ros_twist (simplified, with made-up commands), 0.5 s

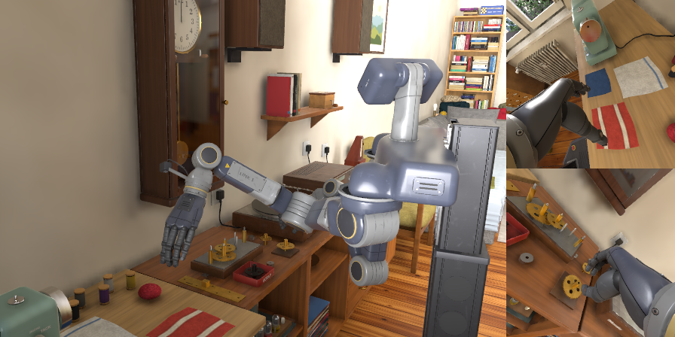R 413 -393 106, 26 -14 -96, 96 -5 27, 27, tips 15 26 125, 24 68 125, 6 68 126, -10 40 66, -21 39 60. L 533 210 248, 12 -11 -99, 3 -99 11, 96, tips 15 12 123, 21 -106 124, 4 -106 125, -13 -107 122, -28 -104 102. Base. Camera -1 1128 709, 34 -91 -24, -94 -35 2

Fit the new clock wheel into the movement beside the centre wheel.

right_twist: {linear: {x: -0.003, y: -0.007, z: -0.012}, angular: {x: 0.00, y: -0.02, z: -0.03}}
right_gripper: {position: 0.027}
right_thumb: {thumb_x: 0.000, thumb_y: 0.000, thumb_z: 0.000}
right_index: {index_x: 0.000, index_y: 0.000, index_z: 0.000}
right_middle: {middle_x: 0.000, middle_y: 0.000, middle_z: 0.000}
right_ring: {ring_x: 0.000, ring_y: 0.000, ring_z: 0.000}
right_little: {little_x: 0.000, little_y: 0.000, little_z: 0.000}
left_twist: {linear: {x: 0.000, y: 0.000, z: 0.000}, angular: {x: 0.00, y: 0.00, z: 0.00}}
left_gripper: {position: 0.096}
left_thumb: {thumb_x: 0.000, thumb_y: 0.000, thumb_z: 0.000}
left_index: {index_x: 0.000, index_y: 0.000, index_z: 0.000}
left_middle: {middle_x: 0.000, middle_y: 0.000, middle_z: 0.000}
left_ring: {ring_x: 0.000, ring_y: 0.000, ring_z: 0.000}
left_little: {little_x: 0.000, little_y: 0.000, little_z: 0.000}
cmd_vel: {linear: {x: 0.000, y: 0.000}, angular: {z: 0.000}}
